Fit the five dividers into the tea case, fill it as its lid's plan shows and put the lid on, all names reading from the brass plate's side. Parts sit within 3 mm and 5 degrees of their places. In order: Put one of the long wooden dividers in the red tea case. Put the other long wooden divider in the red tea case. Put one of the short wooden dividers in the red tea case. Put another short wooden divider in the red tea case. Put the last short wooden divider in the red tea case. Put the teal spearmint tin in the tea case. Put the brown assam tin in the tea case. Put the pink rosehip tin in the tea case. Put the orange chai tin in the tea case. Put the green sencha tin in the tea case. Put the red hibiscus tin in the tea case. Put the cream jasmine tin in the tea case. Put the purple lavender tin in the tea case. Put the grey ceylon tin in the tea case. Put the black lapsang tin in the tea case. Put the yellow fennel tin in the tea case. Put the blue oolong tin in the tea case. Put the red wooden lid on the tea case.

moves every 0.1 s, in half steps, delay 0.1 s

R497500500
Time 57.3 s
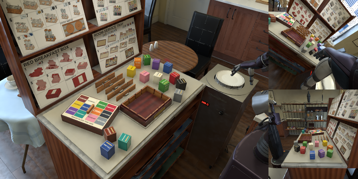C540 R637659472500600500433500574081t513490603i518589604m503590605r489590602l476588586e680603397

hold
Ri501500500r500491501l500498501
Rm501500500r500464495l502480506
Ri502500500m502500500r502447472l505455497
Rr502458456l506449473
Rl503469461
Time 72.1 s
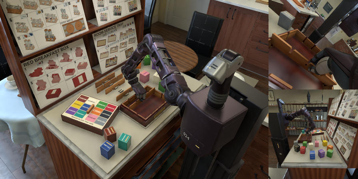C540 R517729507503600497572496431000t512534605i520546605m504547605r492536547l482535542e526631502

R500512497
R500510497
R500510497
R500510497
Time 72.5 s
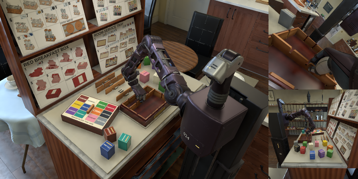C540 R517731507503600497572496431000t512534605i520546605m504547605r492536547l482535542e525633502

R499510499
R499510499
R500508497
hold
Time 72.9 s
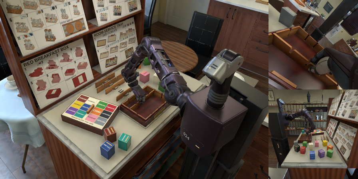C540 R517734508503600497572496431000t512534605i520546605m504547605r492536547l482535542e524635503

hold
Rt502512496i498493498m500495498
R500498497t501504499i499498499m500498499
Rt500499500i500501500m500501500
R500496497t500497500i500503500m500503500
R500480497t500494500i500505500m500505500
R500458497t500498500i500501500m500502500r500500501l500500501
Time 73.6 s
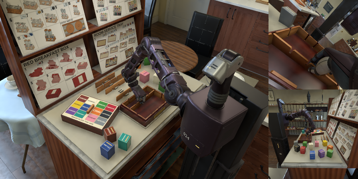C540 R516732508503600497572496431007t512530605i520549606m504550605r492536547l482535542e525633502

R500432497500506500500t500493499i500506499m500506500r500498503l500499503
R497416500500514500500t501495499m501503500r500498505l500498505
R490434507500534500500i500504500m501503500r500499503l500500503
R483462517500554500500r500500502l500500502e525496506
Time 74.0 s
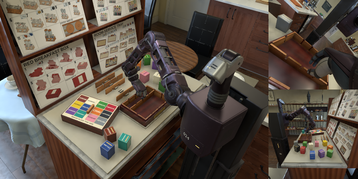C540 R516718508502600498563497423018t513524604i520554605m505554605r492534551l482533547e531624501

R480482522500566500500r500500502l500500501
R480490522500568500500l500500501
R478494521500568500500r500500503l501499503
R478496521501568501500
